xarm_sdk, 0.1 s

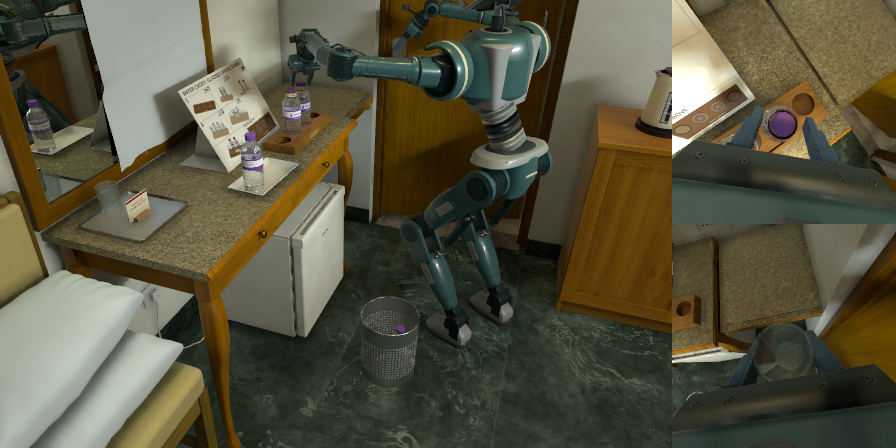R 621 -168 995, 54 32 -78, 52 -86 0, 60. L 598 365 954, 49 -14 -86, -28 -96 0, 56. Base. Camera -1047 1557 1580, 66 -54 -53, -64 -77 0
right.set_servo_cartesian([621.1, -168.0, 994.7, 179.8, -38.8, 31.3])
right.set_gripper_position(464)
left.set_servo_cartesian([597.5, 365.0, 954.2, 180.0, -30.5, -16.2])
left.set_gripper_position(429)
base.move(0.0, 0.0, 0.0)

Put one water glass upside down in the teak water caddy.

right.set_servo_cartesian([615.1, -151.7, 994.3, 187.9, -39.2, 26.0])
right.set_gripper_position(401)
left.set_servo_cartesian([589.6, 366.1, 974.3, 179.1, -30.7, -15.8])
left.set_gripper_position(653)
base.move(-0.2, 0.0, 0.0)
